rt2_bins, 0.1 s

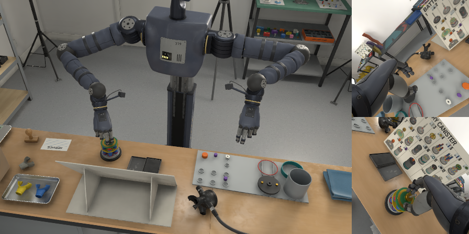R 489 -190 103, -1 -1 -100, 85 53 -2, 30, tips 15 24 124, 24 69 125, 6 70 126, -10 41 65, -21 39 59. L 440 379 234, 0 0 -100, -100 0 0, 31, tips 15 -24 125, 24 -70 126, 6 -70 125, -10 -40 66, -21 -39 59. Base. Camera 1375 335 1112, -73 -18 -66, -26 96 3

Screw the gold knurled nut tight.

0 128 128 128 128 128 157 174 128 128 128 128 128 128 128 128 128 128 128 128 128 128 128 128 128 128 128 128 128 174 128 128 128 128 128 128 128 128 128 128 128 128 128 128 128 128 128 128
